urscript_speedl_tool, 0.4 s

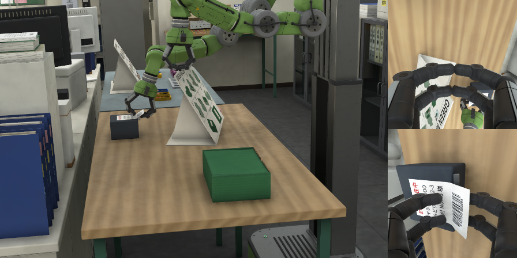R -248 528 2205, -36 93 -5, 92 36 13, 22, tips 18 -21 130, 18 17 131, -18 17 130, -18 -17 130. L -65 308 1941, -8 100 -1, -99 -8 -15, 0, tips 19 9 130, 18 -5 130, -18 -6 130, -18 6 130. Base. Camera 605, -1 26 97, 100 4 0

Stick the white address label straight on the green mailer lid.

speedl(in_tool([0.001, 0.011, -0.008, 0.04, 0.02, -0.01]), a=5) # right
rq_move(236) # right
set_thumb([0.000, 0.014, 0.000]) # right
set_index([0.000, -0.014, 0.000]) # right
set_middle([0.000, -0.014, 0.000]) # right
set_ring([0.000, 0.014, 0.000]) # right
speedl(in_tool([0.000, 0.000, 0.000, 0.00, 0.00, 0.00]), a=5) # left
rq_move(255) # left
set_thumb([0.000, 0.000, 0.000]) # left
set_index([0.000, 0.000, 0.000]) # left
set_middle([0.000, 0.000, 0.000]) # left
set_ring([0.000, 0.000, 0.000]) # left
set_base([0.000, 0.000, 0.000])
